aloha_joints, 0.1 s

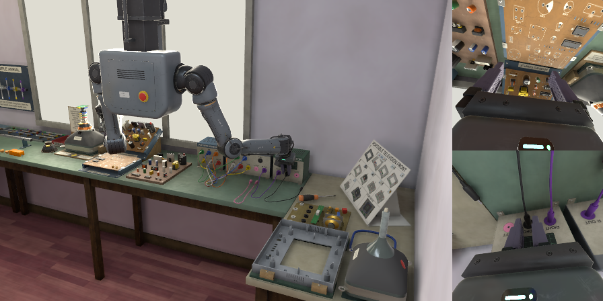R joints 12 15 38 71 -45 -64 7, 504 -533 70, 39 -1 -92, 2 100 0, 21. L joints -5 -10 33 124 53 -100 -87, 337 439 184, 39 -1 -92, 2 100 0, 94. Torso joints 528. Base. Camera -1500 -1006 887, 87 36 -33, 38 -92 0
[-0.085, -0.172, 0.582, 2.168, 0.917, -1.744, -1.518, 1.00, 0.210, 0.266, 0.659, 1.231, -0.786, -1.113, 0.116, 0.23, 0.528, 0.000, 0.000, 0.000]

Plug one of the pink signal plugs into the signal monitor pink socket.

[-0.085, -0.170, 0.583, 2.168, 0.917, -1.746, -1.519, 1.00, 0.189, 0.203, 0.730, 1.362, -0.889, -1.203, 0.171, 0.23, 0.528, 0.000, 0.000, 0.000]
